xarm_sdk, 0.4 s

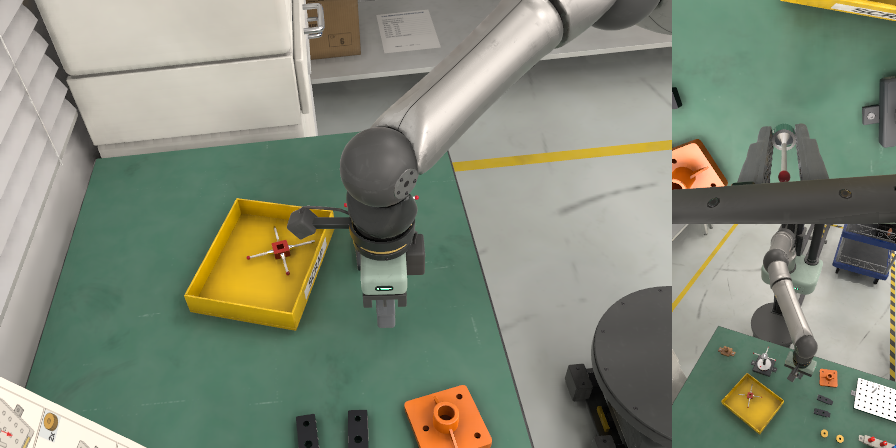R 679 267 51, 0 0 -100, -9 -100 0, 20. Camera 715 765 696, 2 -71 -70, -99 6 -8
arm.set_servo_cartesian([678.7, 266.8, 50.9, 179.9, -0.1, -5.0])
arm.set_gripper_position(157)

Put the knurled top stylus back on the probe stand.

arm.set_servo_cartesian([675.1, 221.1, 123.0, 179.9, 0.0, 5.6])
arm.set_gripper_position(3)
